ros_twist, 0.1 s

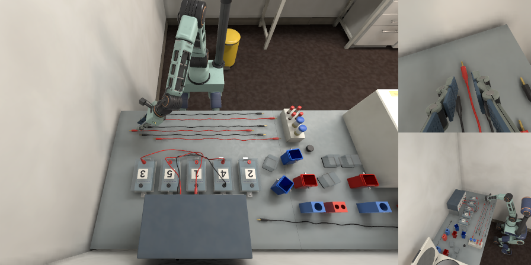R 443 -305 68, 0 -69 -72, -100 2 -2, 27. Base. Camera 887 5 889, -44 0 -90, 0 100 0

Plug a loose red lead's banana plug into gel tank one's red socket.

twist: {linear: {x: 0.000, y: -0.013, z: -0.021}, angular: {x: 0.00, y: -0.01, z: 0.10}}
gripper: {position: 0.027}
cmd_vel: {linear: {x: 0.000, y: 0.000}, angular: {z: 0.00}}
